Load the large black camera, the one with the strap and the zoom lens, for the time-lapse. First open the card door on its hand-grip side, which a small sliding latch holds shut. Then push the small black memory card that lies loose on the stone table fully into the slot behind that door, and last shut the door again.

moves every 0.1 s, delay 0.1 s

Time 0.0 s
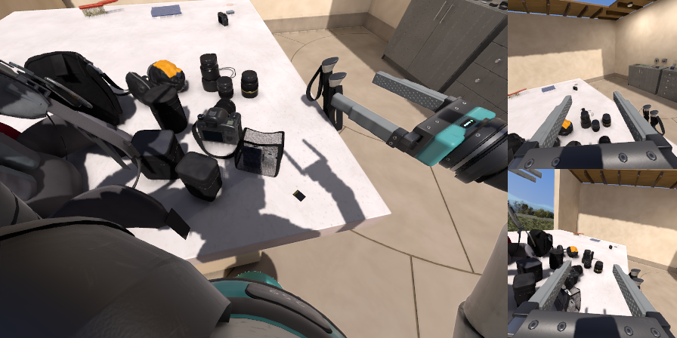C555 R543545318448508585585491553080e578592224 L448493343525509596597499475080e391511238

hold
R500498500 L500498500
R500493500e500494500 L500494500e500494500
R500487500e500486499 L500488500e500487500
R500481500e500481499 L500481500e500481500
R500477500e501478502 L500476500e500477501
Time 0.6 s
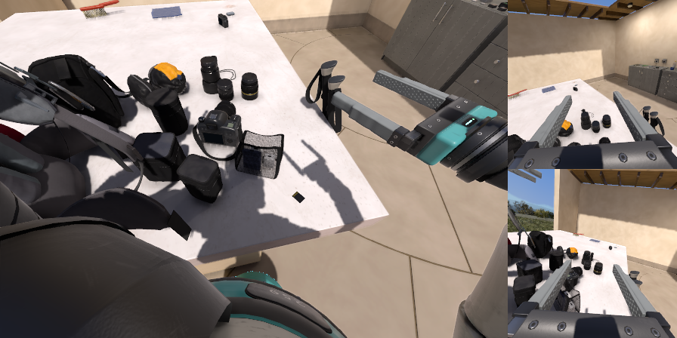C555 R543544318448508585585491553080e579593224 L448493342525509596597499475080e391512238

R500474500e502477504 L500474500e500476501
R500476500e501478502 L500476500e500478500
R500477500e501478501 L500477500e500478500
R500478500e500479500 L500478500e500478500
R500479500e500479500 L500479500e500479500
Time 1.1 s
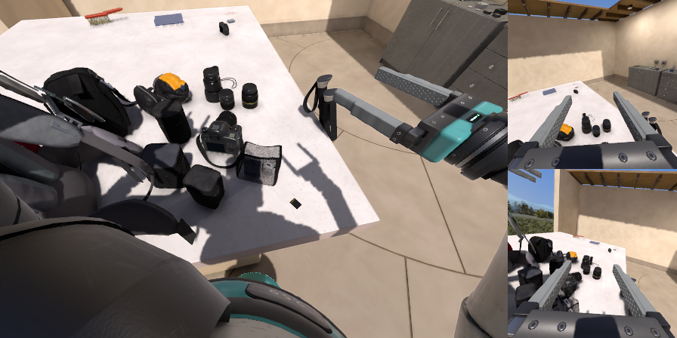C555 R543543318448508585585491553080e579593225 L448491343525509596597499475080e391512239

R500481500e499480499 L500481500e500480500
R500481500e499480499 L500480500e500480500
R500480500e499480499 L500480500e500480500
R500479500e500479500 L500479500e500479500
R500479500e500479500 L500479500e500479500
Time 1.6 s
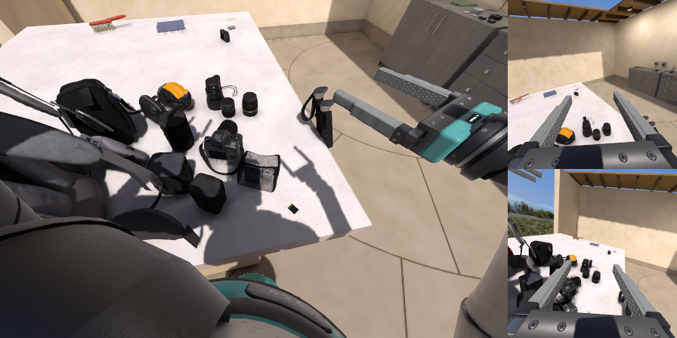C555 R543543318448508585585491553080e579593225 L448491343525509596597499475080e391512239

R500479500e500479500 L500479500e500479500
R500480500e500480499 L500480500e500480500
R500482500e499480498 L500482500e500481499
R500486500e497482494 L500486500e500482498
R500492500e497489495 L500492500
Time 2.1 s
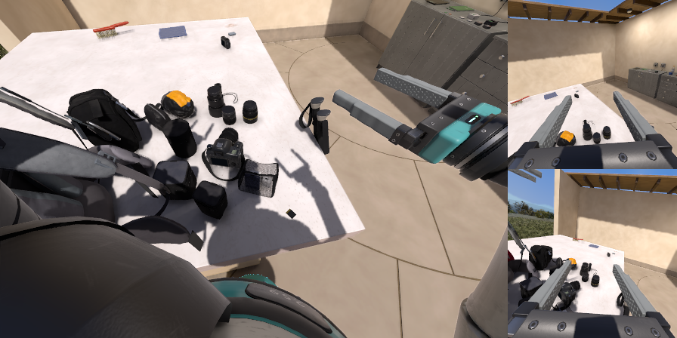C555 R543544318448508585585491553080e579593225 L448492343525509596597499475080e391512239

hold
L500500500
hold
hold
hold
hold
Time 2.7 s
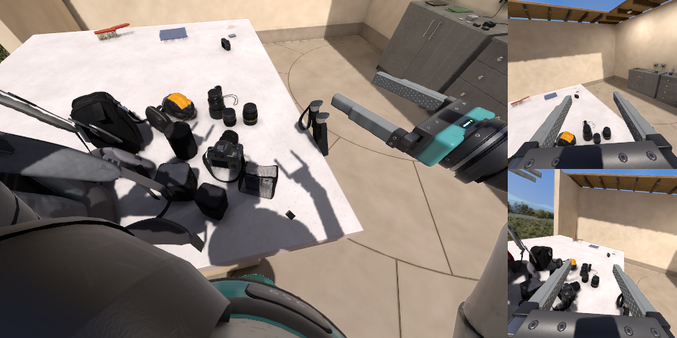C555 R543545318448508585585491553080e578592224 L448493343525509596597499475080e391511238

L500502503499500499500
L499506507498500497500
L498512512496501495500e497506510
L498517517494501493500e496509517
L498523522493501492500e496511521
L500530525491501491500e497511523
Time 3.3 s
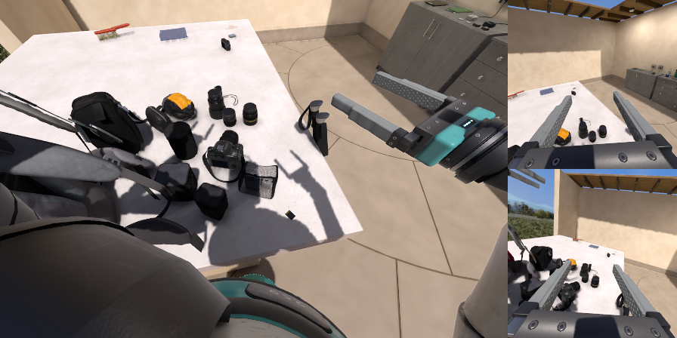C555 R543545318448508585585491553080e578592224 L447498347527512596596490474080e390513243

L503537528489501490500e499510528
L506545531487501491500e500512533
L510553531486501492500e502514536
L515561530484501492500e504516538
L520568528483501494500e506514539
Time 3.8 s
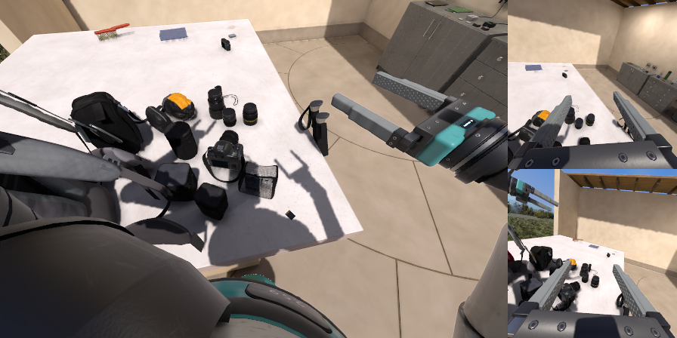C555 R543545318448508585585491553080e578592224 L450520363532527591592469477080e390520258

L524574524482501496500e509513541
L527579519482501499500e513512541
L528581512482502502500
L527583506483502504500
Re500500499 L525581500484502506500e521510537
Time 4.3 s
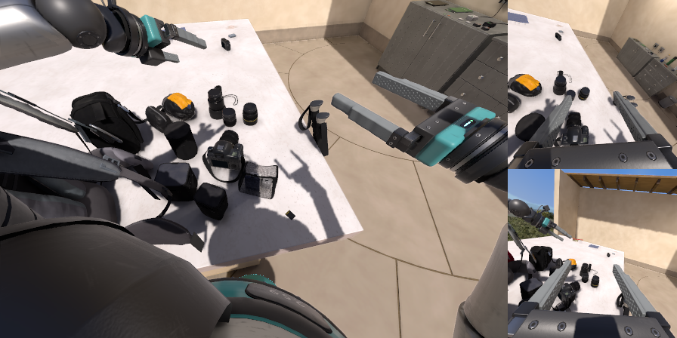C555 R543545318448508585585491553080e579592224 L463559375536553577590458486080e395527280

L522577495486503509500e523506536
L518574492488504512500e524503534
L512571489489503513500e525506530
L505561489491503513500e524504526
L500554489493504513500e525502524
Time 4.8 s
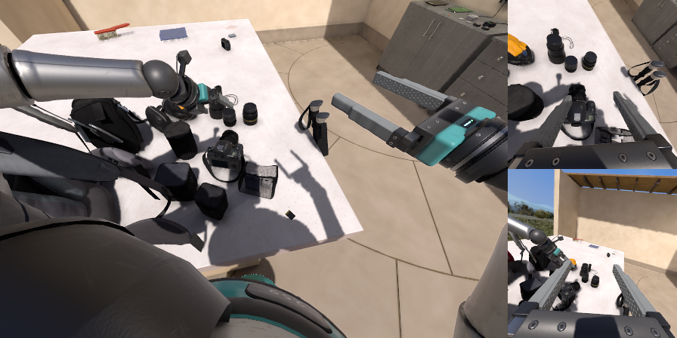C555 R543545318448508585585491553080e578592224 L473600373529575559595471491080e407531298

L497544491495504512500e521500519
L495536492496504512500e521501517
L493529495498503511500e517500513
L492522497499503509500e514501510
L493516497499502507500e510500507
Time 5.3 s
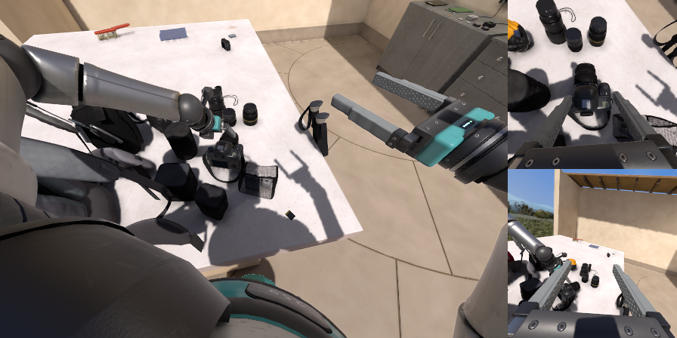C555 R543545318448508585585491553080e578592223 L472623369514585551599492486080e419532308

L495510499499501505500e509499506
L498505500500501503500e506498504
Le503499502
hold
L499500500
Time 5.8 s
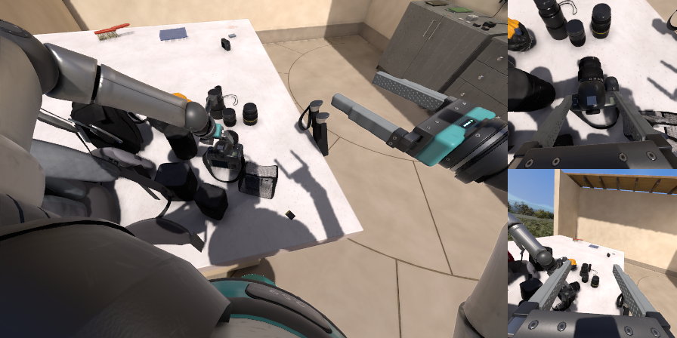C555 R543545318448508585585491553080e578592224 L469628369508586550599500483080e423532311

hold
hold
hold
L501511507e505511502
L501523514e508522502
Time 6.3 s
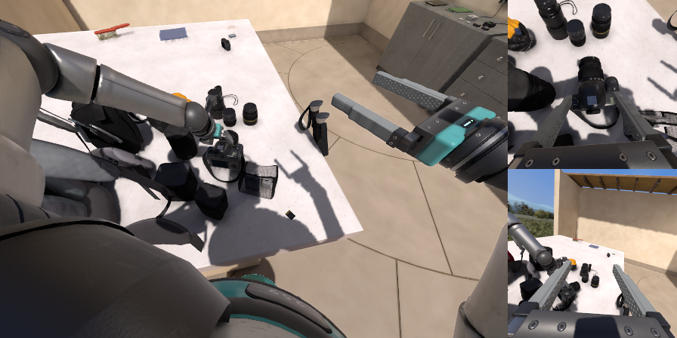C555 R543545318448508585585491553080e579592224 L469628369508586550599500483080e423532311

L501526515e511524503
L501522512e511517503
L501518508500500500500
L501516505
L501514504
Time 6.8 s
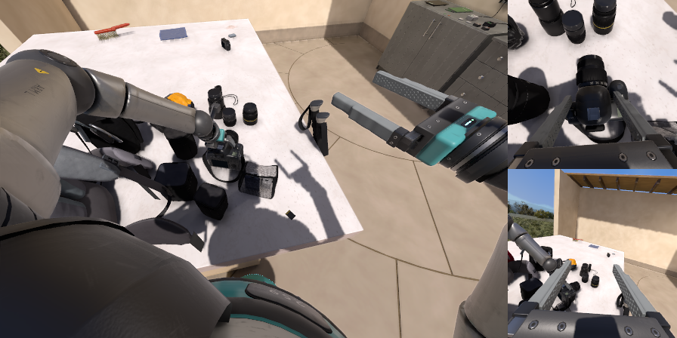C555 R543544318448508585585491553080e579592224 L470639376508587549599500483080e428541313

L500512502
L500511500
hold
L500511502
hold
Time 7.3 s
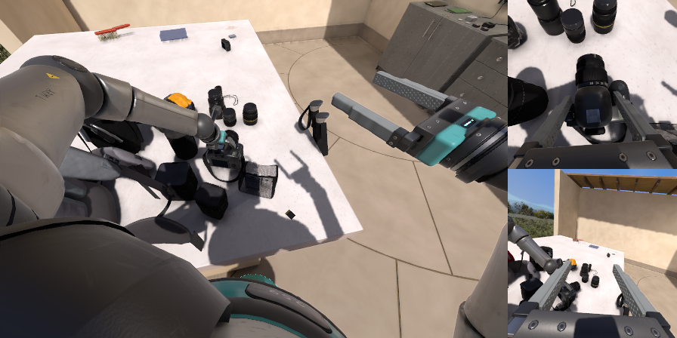C555 R543544318448508585585491553080e579592225 L470641377508586550599500484080e430543314

L500510502499500500460
L500506502499500500460
L500502502499500500460
L498502502499500500460
L497501502500500500490
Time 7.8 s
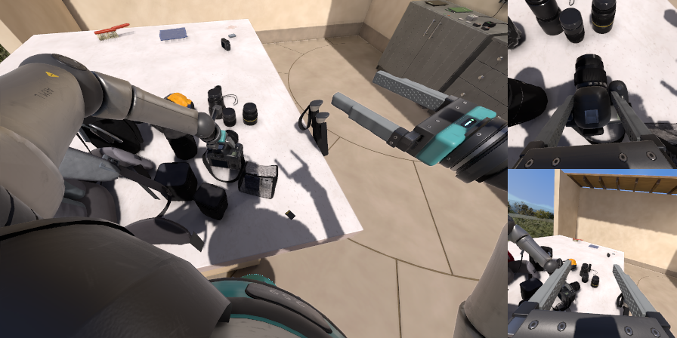C555 R543544318448508585585491553080e578592224 L470641376508587549599500483071e430543313

L497501501500500500490
L497501501500500500490
hold
hold
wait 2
L498501502500500500510
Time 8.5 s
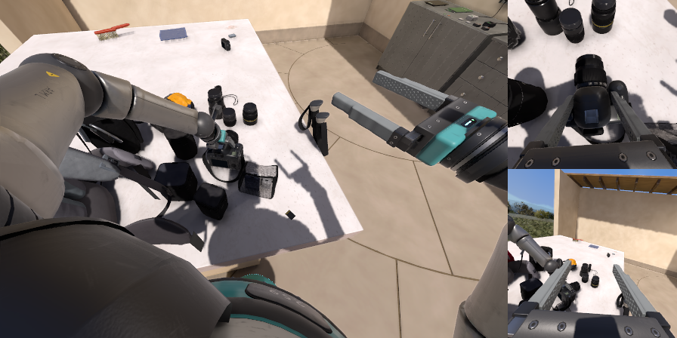C555 R543544318448508585585491553080e579592224 L470641377508587549599500483071e430543314

L498500503
L499500503
L501498502
L501499501
L501501501
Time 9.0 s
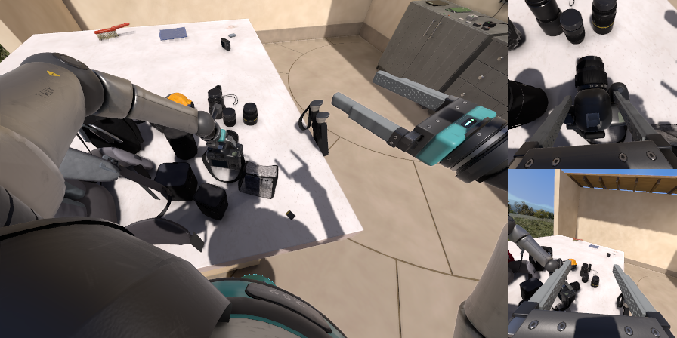C555 R543544318448508585585491553080e579592224 L470641377508587549599500483080e431543314

L500503501
L500504500
L500504499
L501504500
L500503500
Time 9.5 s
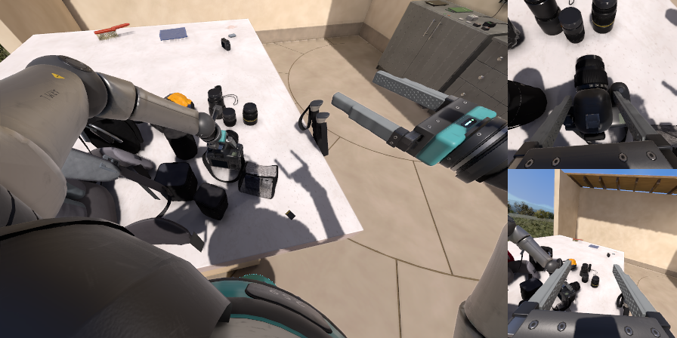C555 R543544318448508585585491553080e579592224 L470642378508587549599500483080e432543314

L500502500
hold
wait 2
L500501500500500500460
L500501500500500500460
L500501500500500500460
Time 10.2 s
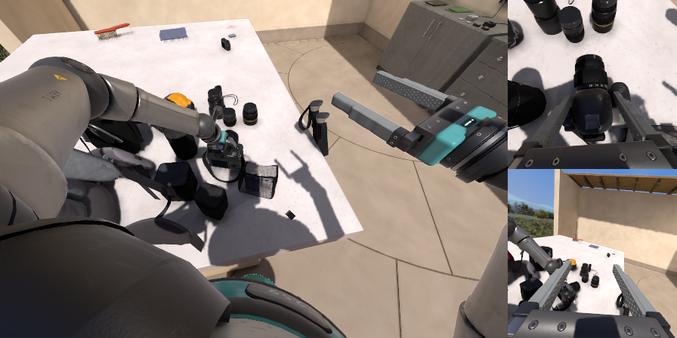C555 R543544318448508585585491553080e579592224 L470643378509587549599500483078e432544314

L501501500500500500460
L501501500500500500490
L501501500500500500490
L501501500500500500490
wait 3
R499508506491501506470 L501493500
R498515512483502513500 L501485500
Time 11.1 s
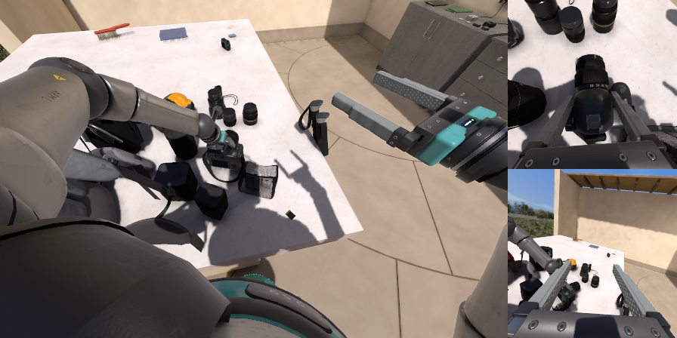C555 R543545318448509585585492553080e579592224 L470643378509587549599500483072e432544314

R496518511479503516500 L502473502501501500500
R494517506479503516500 L503465502
R493516504479503515500 L503455501
R494516505479504515500 L503450501501501500500
R494517506479503515500 L503448502e482481492
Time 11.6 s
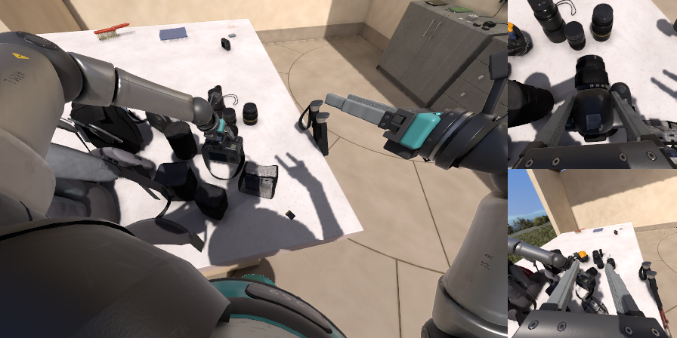C555 R540554323448526581583536542050e576592232 L471628377508587548598501482072e427536313

R494517507479503516500e490499515 L503449501
R494517507479503516500e489498515 L504449501501501499500
R494516506480503515500e491498514 L506448501
R494517506479503515500e492499514 L509451499501503499500
R494515507479503515500 L513454498501504500500
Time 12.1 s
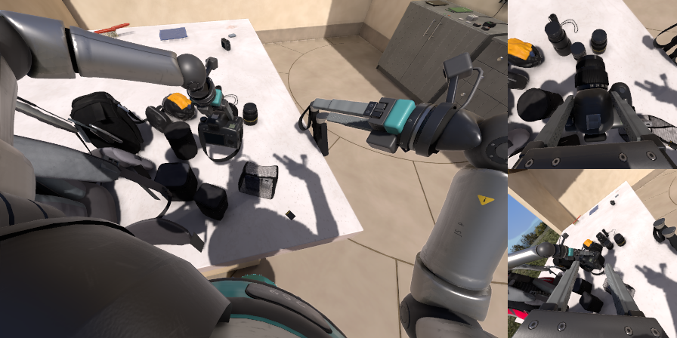C555 R537563327443540571570570517050e571592240 L472604376509588547598501480072e420526309

R494515507479503516500 L517460497500505500500
R494516507479503516500 L522465496499507500500
R493516507480503515500 L528471493499509500500
R492514507481503514500 L531477491499510500500
R492512507484503512500 L536484489498512500500
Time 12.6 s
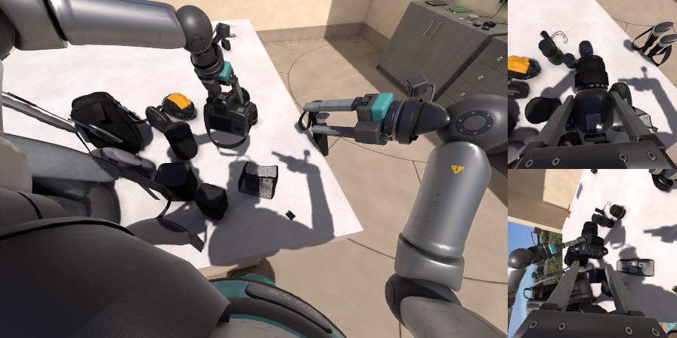C555 R533572331434548558547587482050e567590247 L484587373514589543595501468072e421519309

R492511507486502510500 L539487488497513500500
R491510507489502508500e489499509 L538489488496513500500
R491508507492502506500 L534492489495511498500
R491506507494501504500 L527494491495509496500
R490505507496500503500 L521496492495507495500
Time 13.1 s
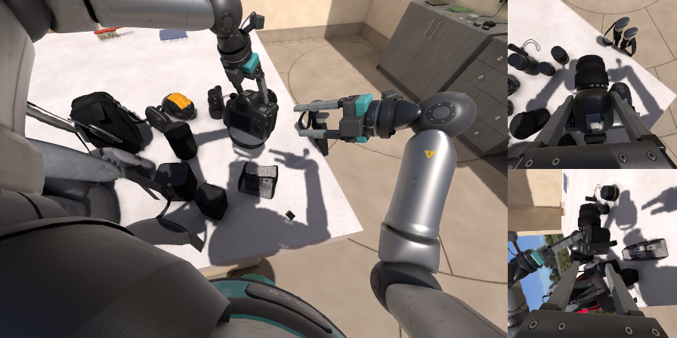C555 R528577335428548550532587461050e562590252 L502583368523592531585496447072e431516315

R489504507 L515497494495505494500
R489503507 L511498495494503492500
R490502507 L507500495494502492500
R491502506 L505499496495501492500
R494501504 L504498497496501495500
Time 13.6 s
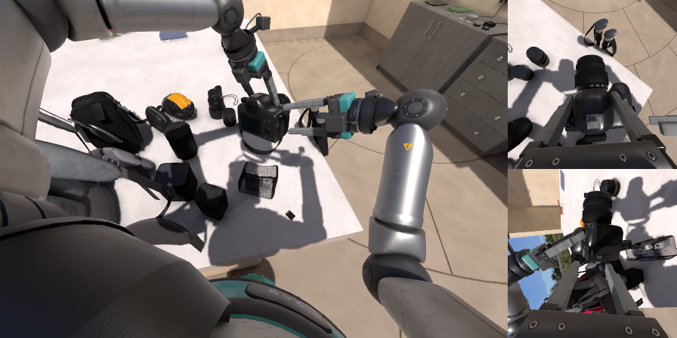C555 R523579339427548548530586459050e559589254 L509584366536591520579481442072e433520316

R497501502 L503497499498500497500
R499501500 L501497498499500498500
hold
hold
hold
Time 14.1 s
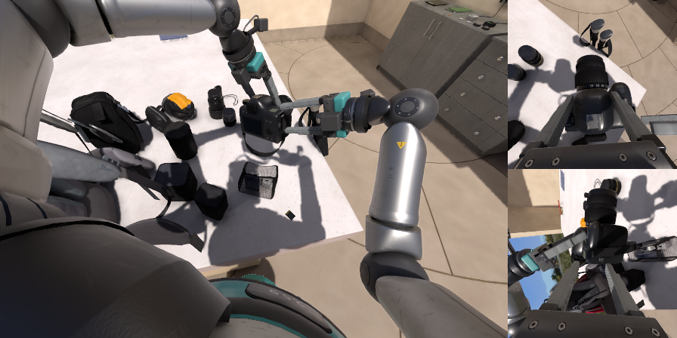C555 R521580340427548548530586459050e559589255 L510584365540590517578476442072e433521316

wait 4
R500499498 L500496498
hold
hold
hold
R496504502 L500496499
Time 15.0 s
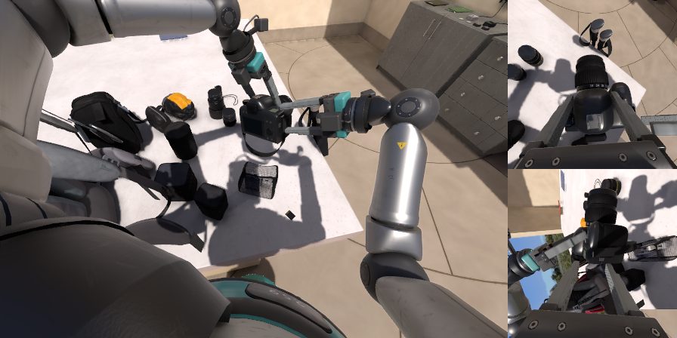C555 R521580340427548548530586459050e559589255 L510584365540590517578476442072e433521316

R493507505
R491507506501500500500
R492504505
R494503504
R496501503
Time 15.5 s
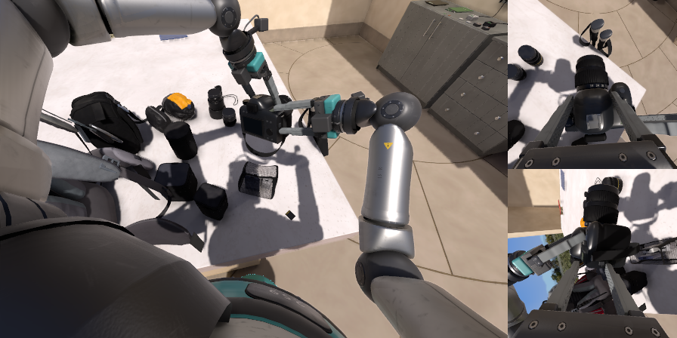C555 R518583343427548549530586460050e557589255 L510584365540590517578476442072e433521316

R497500501
R498500500
hold
L500496499
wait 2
R499500500
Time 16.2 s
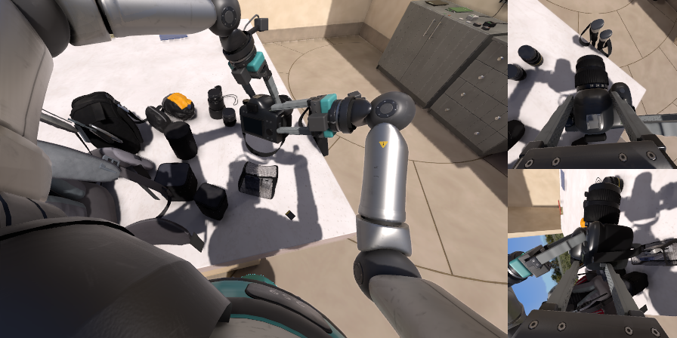C555 R517583344427548549530586460050e556589256 L510584365540590517578476442072e433521316

hold
R499500500
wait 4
R500500499500500500496
R500500497500500500476
hold
R499499499
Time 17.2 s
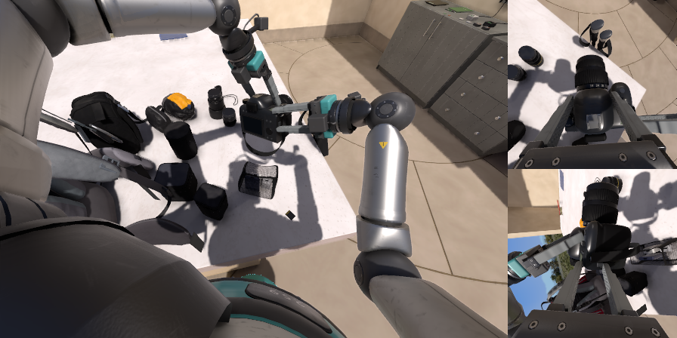C555 R517583343427549549530586459035e556589256 L510584365540590517578476442072e433521316

hold
hold
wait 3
R499499499501500500510
R500499499501500500509
R500500499500500500500
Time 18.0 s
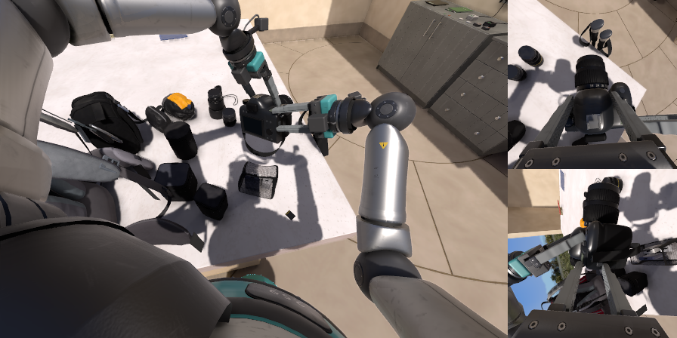C555 R517583343427548549531586460042e556589255 L510584365540590517578476442072e433521316

hold
L499496499499500499500
R500499499
R503497497
R507495494
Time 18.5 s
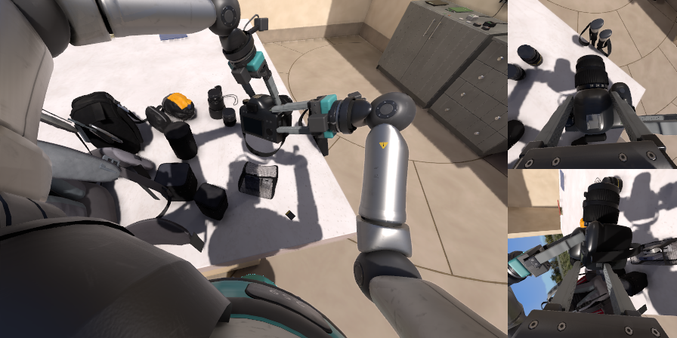C555 R517583343427549549530586460044e556589255 L510584365540590516578476442072e433521316

R510495492502498498465e504500499
R509497492504494495500
R506499492508488491500
R504503492512481485500
R503506492515477481500
